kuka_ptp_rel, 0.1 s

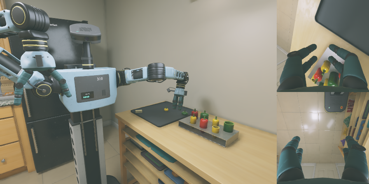R joints -11 133 39 106 -43 95 128, 382 -250 1219, 0 0 -100, 0 100 0, 112, tips 19 -66 131, 19 66 131, -19 66 131, -19 -66 131. L joints 102 2 98 105 82 99 12, 318 496 992, 12 -33 -94, -43 83 -35, 30, tips 18 23 131, 19 -23 131, -19 -23 131, -19 23 131. Torso joints 710. Base. Camera 906 -276 1330, -78 58 -23, 60 80 -1

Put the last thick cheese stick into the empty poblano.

R: PTP_REL {A1 -0.03, A2 0.05, A3 0.03, A4 -0.09, A5 0.03, A6 0.04, A7 -0.03}
L: PTP_REL {A1 0.46, A2 2.22, A3 0.92, A4 0.46, A5 -4.06, A6 -0.25, A7 0.79}
L: GRIP(30.1)
